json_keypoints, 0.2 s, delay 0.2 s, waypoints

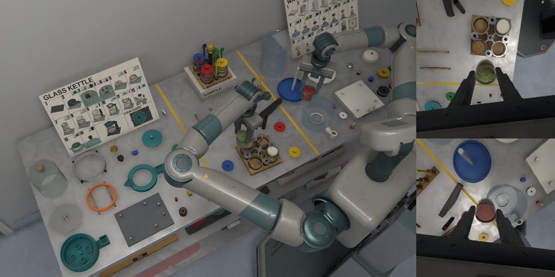R 482 -300 969, 0 1 -100, -89 -46 0, 49. L 506 74 987, -1 0 -100, -100 7 1, 49. Base. Camera 12 711 2291, 38 -35 -86, -68 -73 0
{"right": {"points": [482.2, -300.4, 1089.4, 513.2, -283.9, 969.6, 451.5, -315.6, 969.3]}, "left": {"points": [507.7, 74.1, 1107.3, 472.2, 76.5, 987.7, 540.7, 71.5, 986.9]}, "base": [0.0, 0.0, 0.000]}

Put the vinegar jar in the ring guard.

{"right": {"points": [482.0, -300.2, 1090.0, 508.9, -285.7, 970.1, 455.6, -313.1, 969.8]}, "left": {"points": [516.4, -23.5, 1093.2, 487.1, -30.9, 973.3, 544.9, -16.0, 973.1]}, "base": [0.0, -0.1, 0.000]}
